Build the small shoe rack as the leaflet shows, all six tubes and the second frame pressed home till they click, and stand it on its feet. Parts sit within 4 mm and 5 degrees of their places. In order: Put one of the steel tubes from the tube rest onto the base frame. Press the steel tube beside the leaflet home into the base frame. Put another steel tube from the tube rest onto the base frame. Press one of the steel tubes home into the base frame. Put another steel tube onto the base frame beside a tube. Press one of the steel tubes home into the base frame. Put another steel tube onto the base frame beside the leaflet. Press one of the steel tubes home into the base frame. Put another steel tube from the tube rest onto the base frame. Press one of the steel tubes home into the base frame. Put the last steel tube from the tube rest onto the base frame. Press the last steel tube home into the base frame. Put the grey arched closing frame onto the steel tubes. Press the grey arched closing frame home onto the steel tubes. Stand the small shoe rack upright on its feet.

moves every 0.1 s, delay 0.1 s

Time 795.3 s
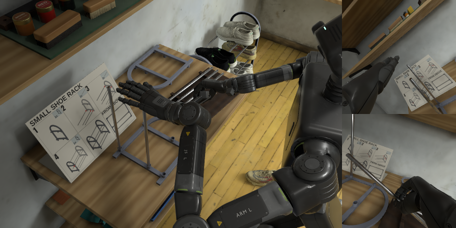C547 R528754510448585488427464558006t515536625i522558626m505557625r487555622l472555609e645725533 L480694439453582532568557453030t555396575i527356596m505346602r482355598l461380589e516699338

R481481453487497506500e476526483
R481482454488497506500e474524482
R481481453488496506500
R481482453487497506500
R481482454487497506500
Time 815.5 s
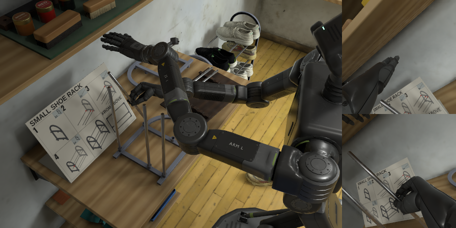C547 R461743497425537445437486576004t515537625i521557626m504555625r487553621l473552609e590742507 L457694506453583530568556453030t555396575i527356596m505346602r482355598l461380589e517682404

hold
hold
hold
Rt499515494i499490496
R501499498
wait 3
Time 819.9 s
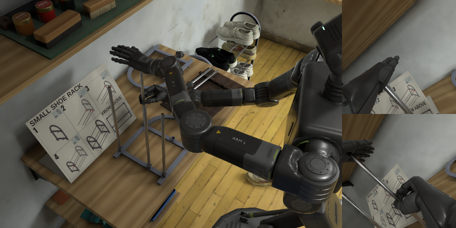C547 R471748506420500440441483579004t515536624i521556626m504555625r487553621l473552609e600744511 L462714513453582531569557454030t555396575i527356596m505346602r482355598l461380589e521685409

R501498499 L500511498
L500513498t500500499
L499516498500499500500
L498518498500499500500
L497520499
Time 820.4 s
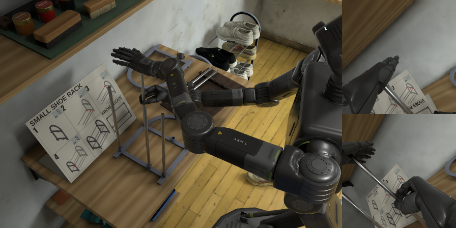C547 R472748506420499441441484579004t514537624i521556626m504555625r487554621l473552609e600744510 L463716513453583530569556454030t555396574i527356596m505346602r482355598l461380589e521686410

hold
hold
Lt500500501
hold
Rt501512496i500493497m500498499r501498499
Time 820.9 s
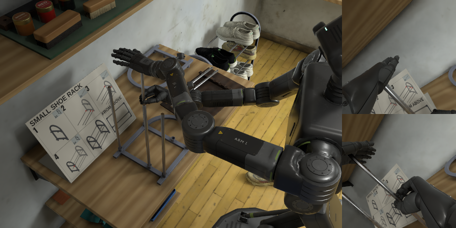C547 R472748506420499441441484579004t514537624i521557626m504556625r487554621l473552609e600744511 L464716513454584530569555453030t556396574i527356596m505346602r482355598l461380589e522686410

Rt500504499i500497499m500499500r500499500 L496514499
Rt500499500i500501500m500501500r500501500l500501500 L496510499
Rt500499500i500501500m500501500r500501500l500502500 L497501499e499501498
Rt500498500i500502500m500502500r500502500l500503500 L499491498e497495497
Rt500498500i500503500m500503500r500503500l500503500 L502480497t500500499e495489495
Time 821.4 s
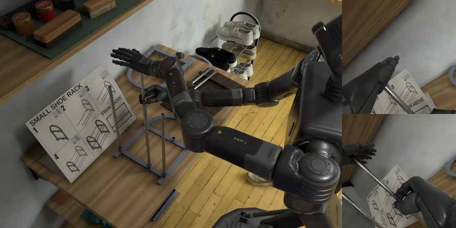C547 R471747506420499440441484579008t513535624i521558626m504557625r487555622l473554609e600744511 L463716513454584529570554453030t556396575i527356596m505346602r482355598l461380589e521686410

Rt501495500i500506500m500506500r500507500l500507500 L506471494e493487493
Rt501492500i500508500m500508500r500510500l500513500 L511471489
Rt501494500i500506500 L515475485
R502499499t501497500i500503500l500507500 L517481480
R503499500 L520486477t500500501
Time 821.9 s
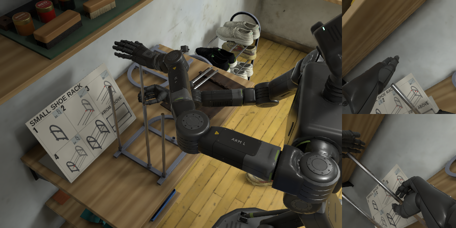C547 R471747506420499440441484579024t515527624i521566626m504565625r487566622l473567609e601744510 L467704509452582531569557455030t555396574i527356596m505346602r482355598l461380588e517680404

R508499504t500501500 L521489475
R513499508t500502500i500499500r500499500l500499500 L523489475e490493476
R519498515502501500500i500498500m500499500 L523489475
R523496520503503500500 L524489475
R526493526506506499500 L523489475
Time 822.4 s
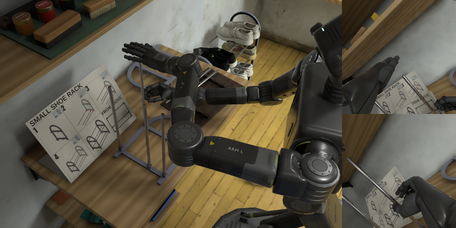C547 R477747511419500441442483580022t515528624i521565626m504566625r487566622l473568609e605745513 L478698497452582531569557455030t556396575i527356596m505346602r482355598l461380588e512678392

R525491530508508498500 L522490475
R524488536511510497500 L520491476
R523486538512512496500 L517492480
R524488537513512495500 L512494486e498494491
R524491533514511494500 L508496491
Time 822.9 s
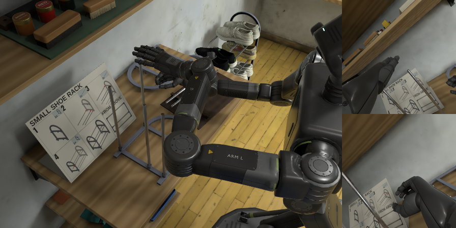C547 R489743529411513457455471585021t515528624i521565626m504565625r487565622l473567609e618746515 L488694486452582531569557455030t555396575i527356596m505346602r482355598l461380588e509676383

R523496528514508493500 L504498495
R523501522514506491500
R523504517514504489500
R523507512513502487500
R523508511513501486500 L501498498
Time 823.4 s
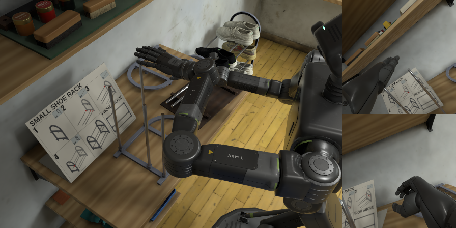C547 R501744543411536473459457580021t515528624i521565626m504565625r487565622l473567609e628745515 L490694484452582531569557455030t555396575i527356596m505346602r482355598l461380588e509675381

R523509510513501487500e522485516
R524509511514502487500
R523510510514502486500
R523509510514501486500
R523509510513501487500
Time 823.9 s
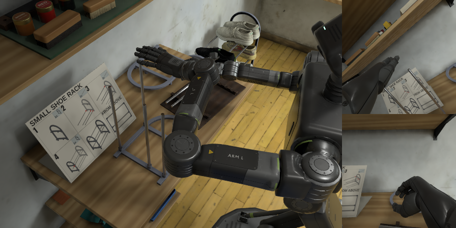C547 R515751550424564489448450569021t515528624i521565626m504565625r487565622l473567609e641737524 L490694484452582531569557455030t555396575i527356596m505346602r482355598l461380588e509675381

R523510510513501487500
R523511510513502486500
R522510510514502486500
R522510510514501486500
R522510510513501486500
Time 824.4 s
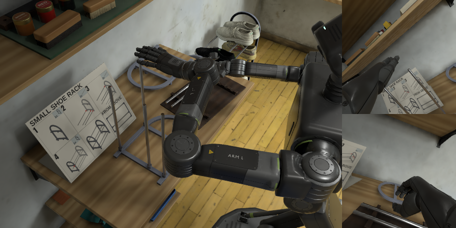C547 R527758557441580509437448558021t515528624i521565626m504565625r487565622l473567609e648730527 L490694484452582531569557455030t555396575i527356596m505346602r482355598l461380588e509675381

R522511510513501487500
R521512510513501487500
R519514510513501488500
R515517508510502490500e503498500
R510521507507501492500
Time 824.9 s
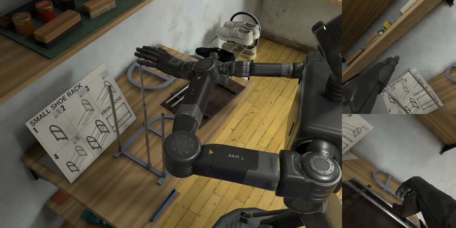C547 R537765564460587528428451548021t515528624i521565626m504565625r487565622l473567609e652727529 L490694484452582531569557455030t555396575i527356596m505346602r482355598l461380588e509675381

R504522505504501495500
R500520504502500498500
R498515501
R498510501501500500500
hold
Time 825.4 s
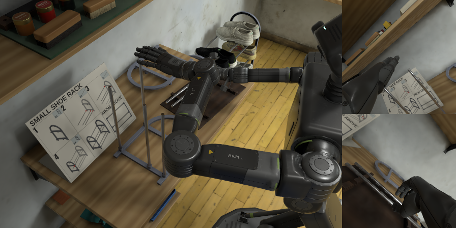C547 R538775566464588532426452547021t515528624i521565626m504565625r487565622l473567609e650731526 L490694484452582531569557455030t555396575i527356596m505346602r482355598l461380588e509675381

R500500499
hold
hold
R499503501
R497508502
R495512504
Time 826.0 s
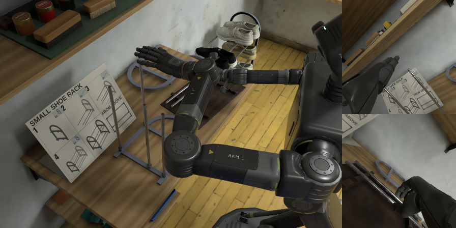C547 R538777567464587532426452547021t515528624i521565626m504565625r487565622l473567609e650732525 L490694484452582531569557455030t555396575i527356596m505346602r482355598l461380588e509675381

R494514505t500503500i500496500m500498500r500497500l500497500
R494514505500499500500t500505500i500494500m500495500r500495500l500495500
R495512504t500505500i500494500r500495500l500495500
R497506502500500500500t500505500i500493500m500495500r500495500l500495500
R499502500t500505500i500499499m500495500r500495500l500495500
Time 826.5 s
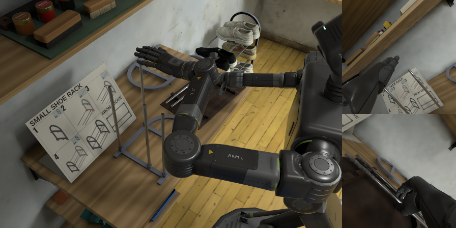C547 R535784569464588532425452546012t515533625i521560626m504560625r487560622l473562609e645735524 L490694484452582531569557455030t555396575i527356596m505346602r482355598l461380588e509675381

Rt500505500m500495500r500495500l500495500
R501499499t500499500i500500499m500495500r500495500l500495500
Rt500504499i500496500m500500499r500495500l500496500
Rt501510497i500493499m500499499
Rt501516494i499490497m501497498r501497499
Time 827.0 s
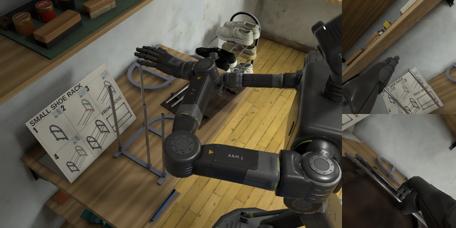C547 R534784569464588532425452547008t515535625i521559626m504557625r487554622l473555609e644736523 L490694484452582531569557455030t555396575i527356596m505346602r482355598l461380588e509675381

Rt501517494m501496498r501496498
Ri499490496m500495498l500499500
Rm500495498
hold
Ri500491497
hold
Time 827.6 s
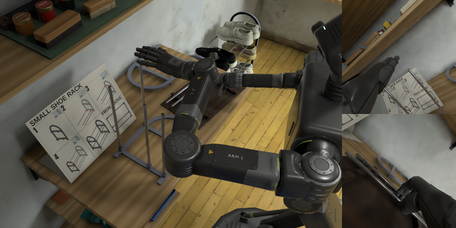C547 R534784569464588532425452546005t516537624i521557625m504556625r487554622l473554609e644736523 L490694484452582531569557455030t555396575i527356596m505346602r482355598l461380588e509675381

hold
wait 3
R500494499
R500490499
R500483498
R500476497499500500500
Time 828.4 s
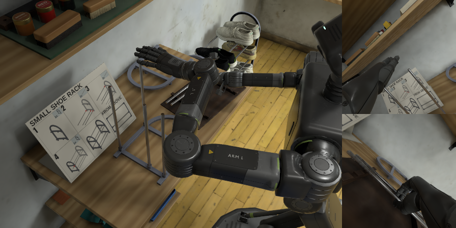C547 R534783569464588532425452547004t516537624i521557626m504555625r487553622l473554609e645735524 L490694484452582531569557455030t555396575i527356596m505346602r482355598l461380588e509675381

R499470492497499502500
R497468485494499503500
R494469476490498505500e506483513
R490470468487498506500e504485512
R489472462484497507500
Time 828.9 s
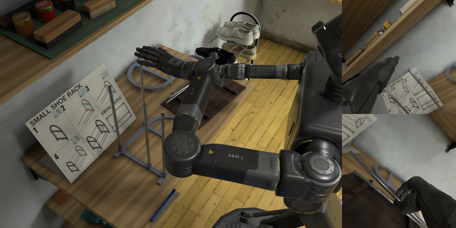C547 R533769564460588524427453549004t516537624i521557626m504555625r487553622l473554609e648728530 L490694484452582531569557455030t555396575i527356596m505346602r482355598l461380588e509675381

R488472459483497508500
R488473459483497508500t500516494m500498499
R488473459483497508500
R488473458482496509500
R488473458482496509500
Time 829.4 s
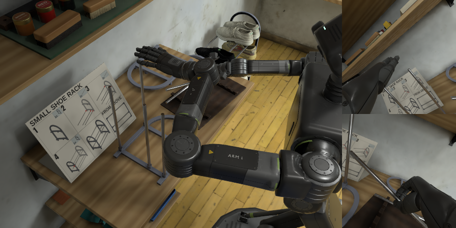C547 R526755543448585496430460559004t516537624i521557626m504555625r487553622l473554609e648726532 L490694484452582531569557455030t555396575i527356596m505346602r482355598l461380588e509675381

R487474458482497509500
R487474458483497508500
R487476458483497508500e489513492
R486477458483497508500
R484482457483497508500
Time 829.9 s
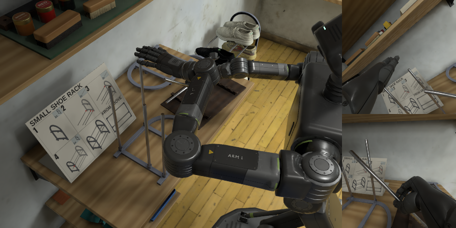C547 R519742520437571468432469566004t516537624i521557626m504555625r487553622l473554609e643731528 L490694484452582531569557455030t555396575i527356596m505346602r482355598l461380588e509675381

R480486455484497508500
R475492454484497508500
R472497454485497508500t499516495
R472502456487497507500
R472505458488498506500
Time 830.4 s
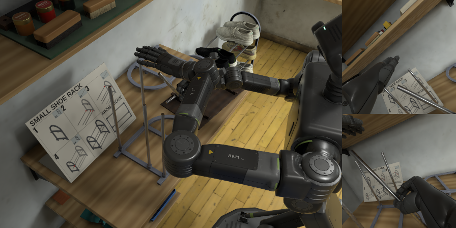C547 R507736494431547445431481570004t516537624i521557626m504555625r487553622l473554609e629747511 L490694484452582531569557455030t555396575i527356596m505346602r482355598l461380588e509675381

R475507462490499505500 L501499499
R480509468493499503500e482512472
R486511475496499502500e488507481
R490511482
R494509489
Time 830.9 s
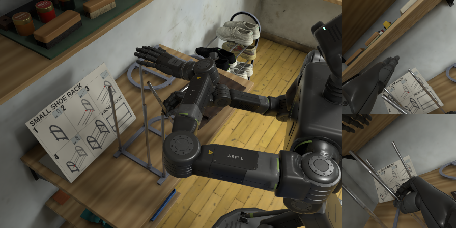C547 R496740478430535438431486571004t516537625i521557626m504556625r487553622l473554609e621753499 L490694484452582531569557455030t555396575i527356596m505346602r482355598l461380588e509675381

R496505493
R499502497
hold
R501499499
hold
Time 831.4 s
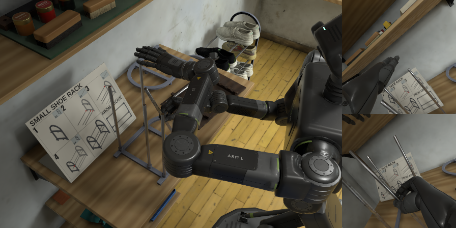C547 R494743475430535438431486571004t516537625i521557626m504556625r487553622l473554609e619754496 L490694484452582531569557455030t555396575i527356596m505346602r482355598l461380588e509675381

Rt498515494
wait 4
R501499499
hold
hold
R501501500501500500500
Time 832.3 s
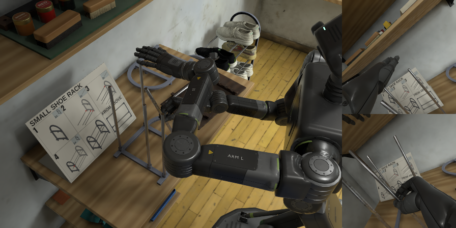C547 R494743475430535438431486571004t515537624i521557626m504556625r487553622l473554609e619754495 L490694484452582531569557455030t555396575i527356596m505346602r482355598l461380588e509675381

R502504500502500501500
R502506499503500501500
R501507499503499501500
R499505498
R498504497501500501500
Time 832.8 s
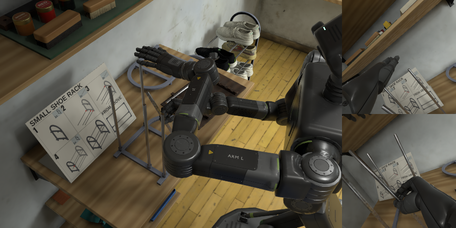C547 R494746476430536439430483570004t515537624i521557626m504556625r487553622l473554609e620754496 L490694484452582531569557455030t555396575i527356596m505346602r482355598l461380588e509675381

R499502496500500501500 L501499499
R500500498499500502500 L502500500
R503499501497500503500 L505504503
R507498504496500504500 L507508507
R509498505496500505500 L510511510500501500500
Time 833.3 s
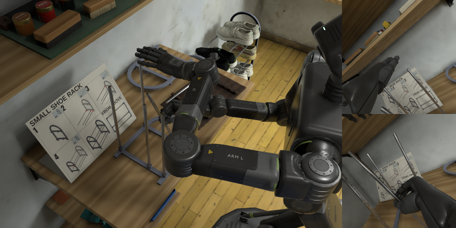C547 R494747475429532438431482570004t515537624i521557626m504556625r487553622l473554609e621754495 L491695485453583531569556455030t555396575i527356596m505346602r482355598l461380588e509676382

R509498506496500506500 L511512512
R508499506495500505500 L510514511
R508499505495500505500 L509515509501501500500
R508498505496500505500 L506516504
R508498505496500505500 L503516501e501507502
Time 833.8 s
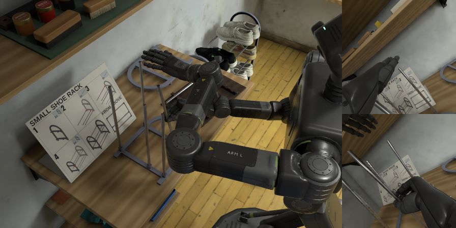C547 R498746479426519436433481572004t515537624i521557626m504556625r487553622l473554609e627753498 L495704492453582532568557454030t555396575i527356596m505346602r482355598l461380588e511681388

R507498504496500505500 L501513499500500500500
R507499504496500505500 L500509498
R508499505496500505500 L500504498
R508500505496500505500
R508501504496500504500
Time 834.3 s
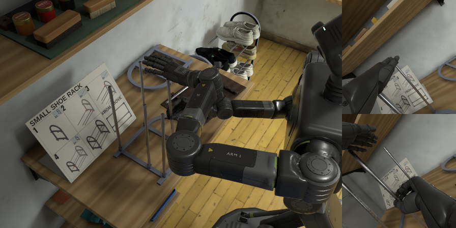C547 R502745482425509435434481573004t515537624i521557626m504556625r487553622l473554609e630753500 L495708492453582532568557454030t555396575i527356596m505346602r482355598l461380588e511683388

R507501504497500504500
R506501503498500503500
R504500502498500502500
hold
hold
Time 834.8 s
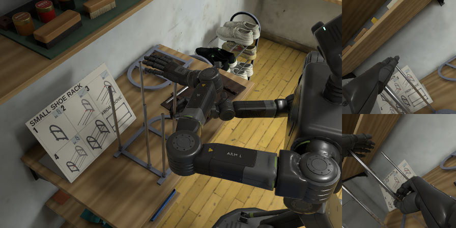C547 R504746484425502434435481574004t515537624i521557626m504556625r487553622l473554609e633752501 L495708492453583532568556454030t555396575i527356596m505346602r482355598l461380588e511683388

hold
R501499499
hold
hold
hold
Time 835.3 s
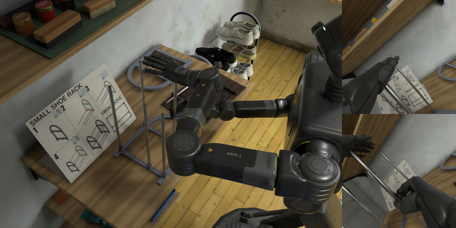C547 R504746484425502434435481574004t515537624i521557626m504556625r487553622l473554609e633752502 L495708492453583532568556454030t555396575i527356596m505346602r482355598l461380588e511683388

Rr501496498 L501493499
L501486498
L499479495
R500497498 L496475492
R500493498 L492475486e496483488
R500488498501500500500 L490477482e495485482
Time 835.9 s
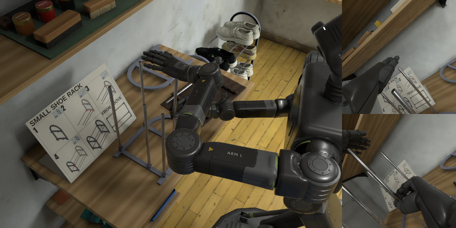C547 R504746484425502434435481574004t515537624i521557626m504556625r488553622l473554609e633752501 L494701490453583532568556454030t555396575i527356596m505346602r482355598l461380588e511680387

R497487495503500498500 L490483483
R492488491506500496500 L493488487
R485493485510499493500 L497494493
R481495482512499491500
R483498483511499492500
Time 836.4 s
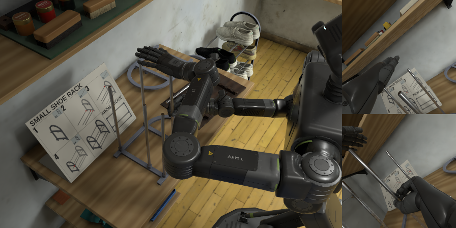C547 R501742481425511435434479572004t515537624i521557626m504556625r488553621l473554609e630752500 L490694484453583532568557454030t555396575i527356596m505346602r482355598l461380588e509675380

R488498487509499494500
hold
R499498497
hold
R501499499
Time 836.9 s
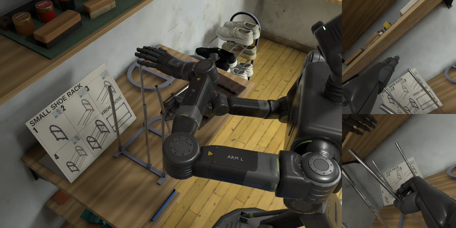C547 R496742476428526436431476568004t515537624i521557626m504556625r488553621l473554609e623753498 L490694484453583532568556454030t555396575i527356596m505346602r482355598l461380588e509675380

hold
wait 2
R501500499501501499500
R502501498501501498500
R502503497501501497500
R501505498
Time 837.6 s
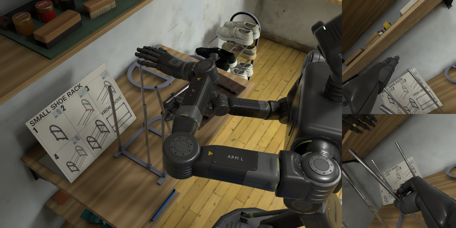C547 R496743476428528437431477569004t515537624i521557626m504556625r488553621l473554609e623753497 L490694484453583532568556454030t555396575i527356596m505346602r482355598l461380588e509675380

R499504497501500498500
R498504496500500499500
R499502497499500501500 L501499499
R501501498498500502500 L502500500
R504499501498500504500 L504504503
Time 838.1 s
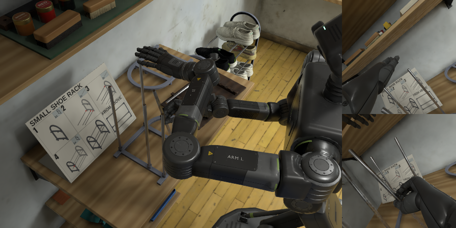C547 R495745475428529437431478569004t515537624i521557626m504556625r488553621l473554609e623754495 L490694484453583532568556454030t555396575i527356596m505346602r482355598l461380588e509675380

R507498504497500505500 L507508507
R509499506496500505500 L509512511
R509499506495500505500 L510513513
R508499506496500505500 L509515512
R508499506496500505500 L507515509
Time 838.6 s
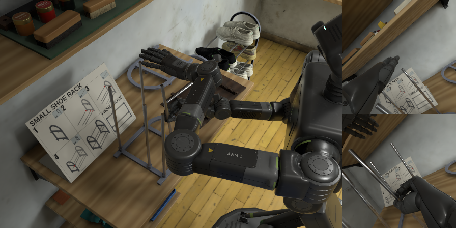C547 R498745477426518435433477571004t515537624i521557626m504556625r488553621l473554609e627753497 L494699489453583532568556454030t555396575i527356596m505346602r482355598l461380588e510678385

R508499505496500505500t499514495 L505516504e502506506
R508499505496500505500 L503516501
R508499505496500505500 L501512499
R508499505496500505500 L500509499
R507499504496500504500 L500504498
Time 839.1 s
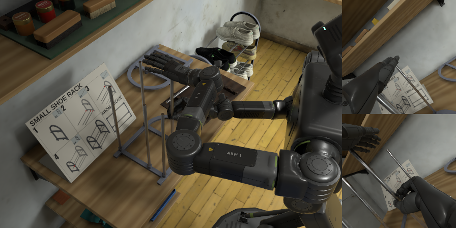C547 R502744481425507435435476572004t516537624i521557626m504556625r488553621l473554609e631753499 L495707492453582532568557454030t555396575i527356596m505346602r482355598l461380588e511682388

R507500505496500504500
R508501505497500504500
R508502504497500504500
R506502503497500503500
R504501502498500503500 L500499499
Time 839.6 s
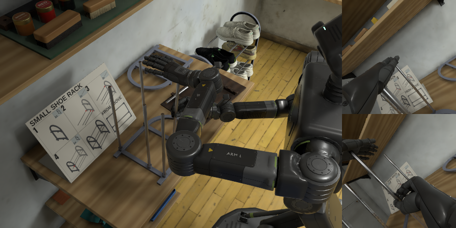C547 R506745484425497434437477574004t516537624i521557626m504556625r488553621l473554609e634751501 L495708492453583532568556454030t555396575i527356596m505346602r482355598l461380588e511683388

hold
R502500501 Lt500500499
hold
L501499498500501500500
L501499498t501500500
